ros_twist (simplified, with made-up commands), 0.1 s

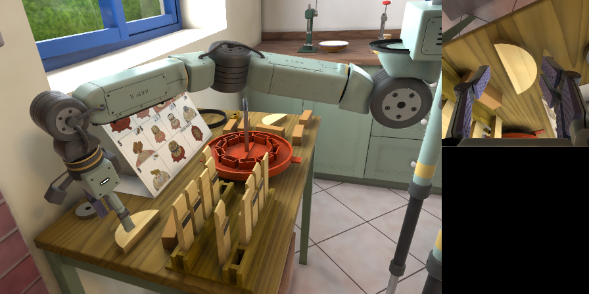R 738 332 856, -2 -21 -98, 93 -37 6, 70. Base. Camera 329 721 1259, 35 -82 -46, -93 -36 -7

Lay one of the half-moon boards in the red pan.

twist: {linear: {x: 0.000, y: 0.000, z: 0.000}, angular: {x: -0.04, y: -0.39, z: -1.99}}
gripper: {position: 0.070}
cmd_vel: {linear: {x: 0.000, y: 0.000}, angular: {z: 0.00}}
